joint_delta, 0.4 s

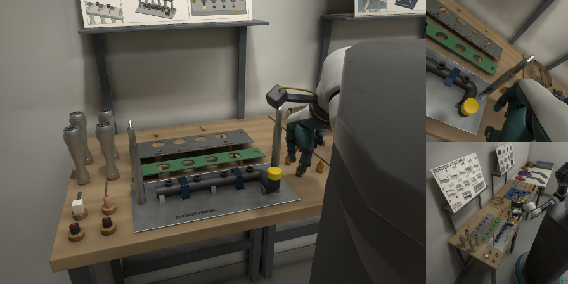R joints -40 14 124 -25 -71 76, 199 -361 84, 0 0 -100, 51 -86 0, 16, tips 16 25 123, 16 68 125, 6 43 74, -10 40 65, -21 39 59. Torso joints 462. Base. Camera 147 198 393, 35 -83 -44, -93 -38 -2

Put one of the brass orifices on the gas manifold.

R510654423603457698502t500499501i500502501m500500500r500500500l500500500 B500500500
